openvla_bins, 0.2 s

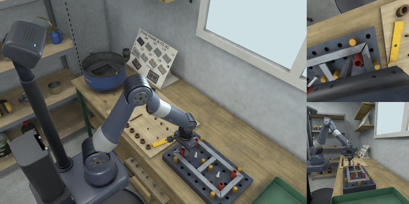R 155 256 1303, -1 73 68, -63 -53 56, 35. Base. Camera 1169, 1 -73 -68

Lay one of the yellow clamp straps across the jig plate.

128 114 115 128 128 128 82 128 128 128
